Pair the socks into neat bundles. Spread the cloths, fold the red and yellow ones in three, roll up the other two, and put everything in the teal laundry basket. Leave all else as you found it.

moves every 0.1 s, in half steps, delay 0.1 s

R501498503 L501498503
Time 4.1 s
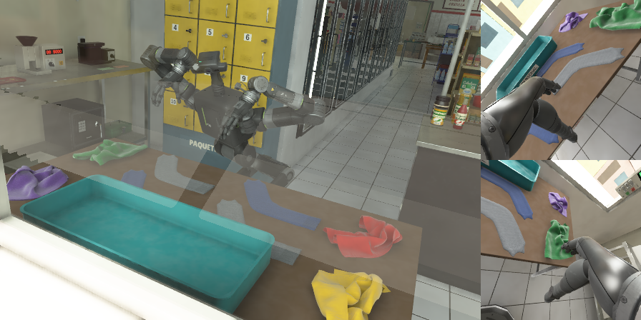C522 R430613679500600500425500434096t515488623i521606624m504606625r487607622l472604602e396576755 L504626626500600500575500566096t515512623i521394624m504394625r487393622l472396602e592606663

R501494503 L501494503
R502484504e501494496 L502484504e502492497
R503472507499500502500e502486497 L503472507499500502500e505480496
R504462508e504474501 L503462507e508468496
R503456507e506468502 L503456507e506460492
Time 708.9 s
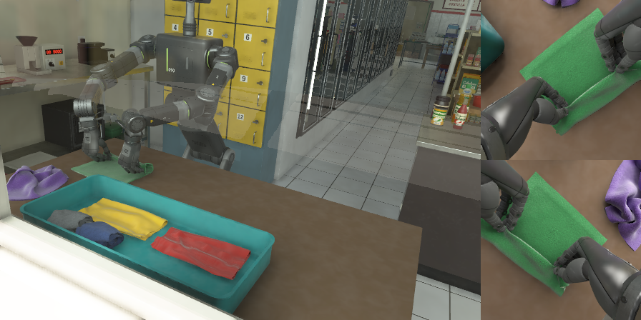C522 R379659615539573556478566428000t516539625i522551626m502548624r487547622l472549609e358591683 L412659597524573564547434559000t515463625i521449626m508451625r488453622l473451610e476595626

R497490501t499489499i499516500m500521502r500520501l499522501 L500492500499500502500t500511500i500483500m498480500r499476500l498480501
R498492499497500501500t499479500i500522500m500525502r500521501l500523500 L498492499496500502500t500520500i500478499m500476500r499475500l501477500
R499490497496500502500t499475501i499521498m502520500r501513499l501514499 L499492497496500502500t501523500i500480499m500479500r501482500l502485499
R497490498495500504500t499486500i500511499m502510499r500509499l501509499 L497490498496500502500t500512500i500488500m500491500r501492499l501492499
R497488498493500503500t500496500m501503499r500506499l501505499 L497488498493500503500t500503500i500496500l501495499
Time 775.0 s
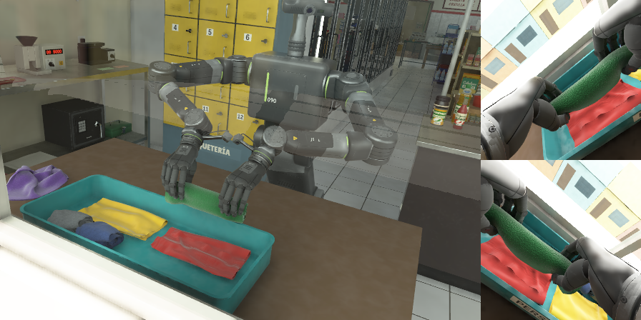C522 R470629490497597474469474408022t516525624i521562626m504562625r487556622l473557609e439569591 L504629474482597482556525579025t515474624i521434625m504435625r487439622l472438609e606587510

R474506456496500502500e521504473 L475504452495500504500
R476506460496502502500 L476504457495500504500
R478506458494502501500 L478506458494500501500e467496502
R479508459494500501500 L479508459494500501500e464494503
R480512462496500502500 L478512461496502502500
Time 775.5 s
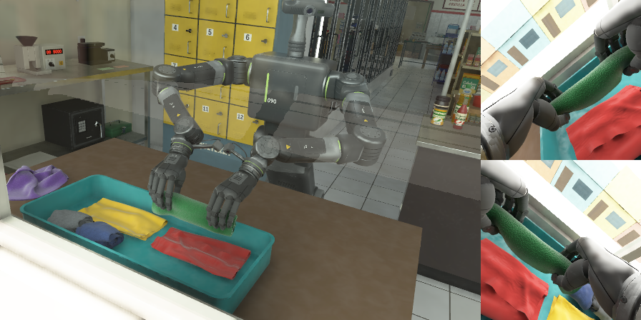C522 R464631478495596471469471409022t516525624i521562626m504562626r487556622l473557609e444571585 L498631461480596479555529578025t515474624i521434625m504435625r487439622l472438609e598587511

R480520465496500502500 L480522462496500502500
R480526462493500503500 L481526463493500503500
R481534463 L482534466
R484540467495502504500 L484542467495500504500
R485546473495502504500 L486546471
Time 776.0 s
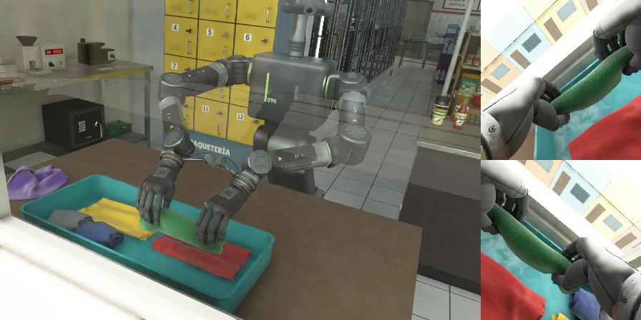C522 R458638467494595468470468410022t516525624i521562626m504562626r487556622l473557609e451576579 L492637450478595476555532577025t515474624i521434625m504435625r487439622l472438609e588589513

R489546478494500501500 L489546478496500502500
R490546483 L490546483494500501500
R493548488496500502500 L493548488
R496546492 L496544492496498502500
R498540496 L498540496
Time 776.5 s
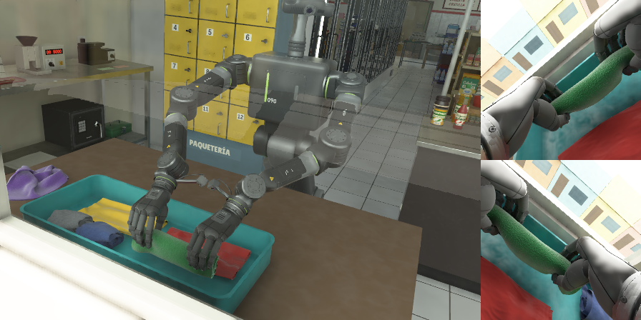C522 R455651461492593465470464411022t515525624i521562626m504562626r487556622l473557609e462586574 L488650444477593473555536576025t515474624i521434625m504435625r487439622l472438609e577594518

R500528500 L500530500
R501520503497500501500 L502520501
R501510503 L503508502
hold
L502498504
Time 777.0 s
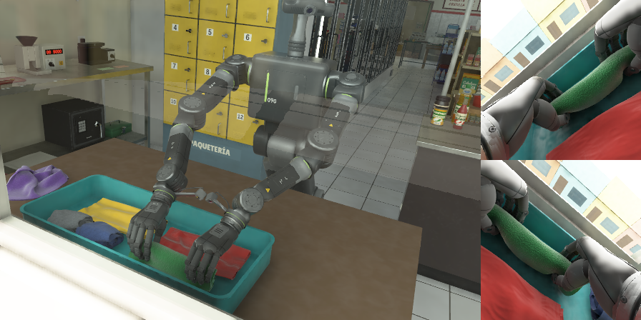C522 R454659460492593464471463412022t515525624i521562626m504562626r487556622l473557609e469592572 L488658443476593472554537576025t515474624i521434625m504435625r487439622l472438609e570597522

hold
hold
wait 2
R502496504 L503494502
hold
R502496504
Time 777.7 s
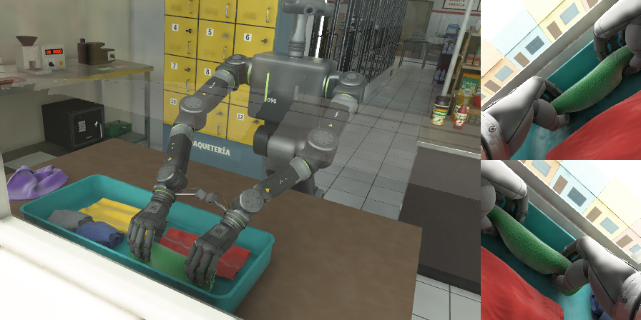C522 R454659460492593464471463412022t515525624i521562626m504562626r487556622l473557609e469592571 L488658443476593472554537576025t515474624i521434625m504435625r487439622l472438609e570597522

hold
hold
R504496505t500501500i500501500m500502500r500502500l499503501 L503498502499502502500t500502501i500498501m500498501r500498500l500497501
Rt499492501i500512501m500513501r500511501l497516502 L505496503t500510501i500489501m500489501r500488501l500489501
R505496503502502501500t499482500i500523500m500522500r500529500l500525501 L505496503t500519501i500479501m500484501r500475500l498476500
R503494502t500480499i500523499m500524499r501531499l502526499 Lt500520500i500479500m500481500l499477499
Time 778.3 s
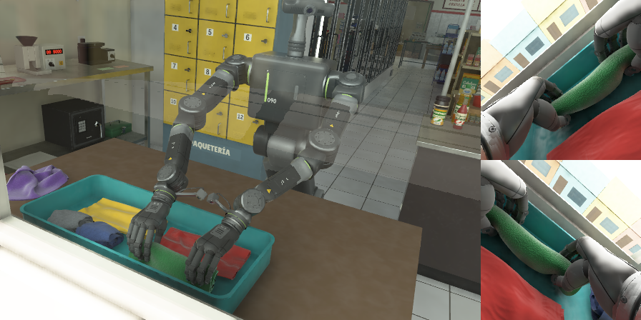C522 R455658460492593464470463412034t515520625i521569627m504570626r487564623l470568611e469592572 L488658443475593472554538575038t515480625i521427626m504428626r487431623l472430611e571597522

Ri500517499l502519497 L501494503i500486499m500485499l501485498
R501494503l501511497 Lt500506499r500492499l503494498
Rt500498500m500503500 L501494503l502496499
R502494504 L502494504
R502494504
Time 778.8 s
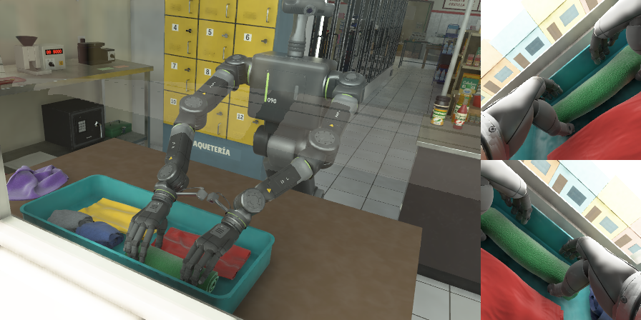C522 R455658460491593464470463412073t515503624i521591626m504591625r488591622l472592608e469592571 L488658442475593472554538575072t515497624i521409625m504410625r487410621l473410609e571597522

L503494502
R501494503
L501494503
R502494504
R502494504 L501494503
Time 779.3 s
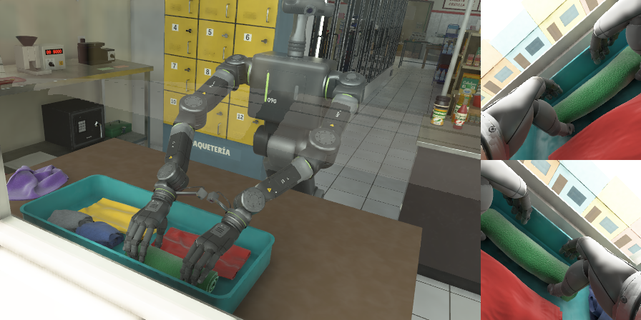C522 R455657459491593464470463412073t515503624i521591626m504591625r488591621l472593608e469591571 L488657442475593472554538575073t515497624i521409625m504410625r487409621l473407608e571597522

L502494504
R501494506 L502492504
R501492506 L502492504
R501488506 L502488504
R502482504e492486502 L504482505
